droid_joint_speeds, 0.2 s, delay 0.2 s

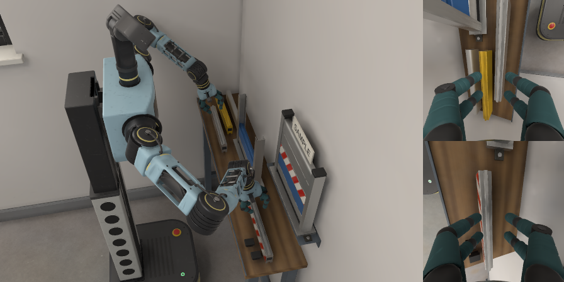R joints 71 61 -103 118 47 -61 71, 440 -223 102, 32 0 -95, 95 0 32, 37, tips 19 -27 131, 19 27 131, -19 27 131, -19 -27 131. L joints 54 88 -83 131 52 -57 55, 387 326 142, 33 0 -95, -95 -1 -33, 37, tips 19 27 131, 19 -27 131, -19 -27 131, -19 27 131. Torso joints 761. Base. Camera 125 -1087 1309, 12 71 -69, 98 -19 -1

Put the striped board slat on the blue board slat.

[-0.16, 0.06, -0.05, -0.25, -0.09, 0.31, -0.12, 0.66, 0.000, 0.000, 0.000, 0.000, 0.000, 0.000, 0.000, 0.000, 0.000, 0.000, 0.000, 0.000, 0.00, 0.00, 0.00, -0.01, 0.00, 0.00, 0.00, 0.66, 0.000, 0.000, 0.000, 0.000, 0.000, 0.000, 0.000, 0.000, 0.000, 0.000, 0.000, 0.000, 0.000, 0.000, 0.000, 0.00]
